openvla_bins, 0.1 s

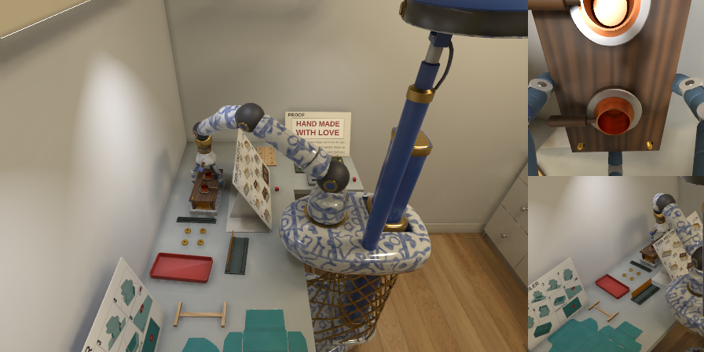R -255 0 1451, -1 74 67, -83 -38 41, 121, tips 0 -74 148, 60 33 148, -55 31 148. Base. Camera 993, 1 -78 -62

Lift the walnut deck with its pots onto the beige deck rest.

128 127 127 128 128 128 190 128 128 128 128 128 128 128 128 128 128 128 128
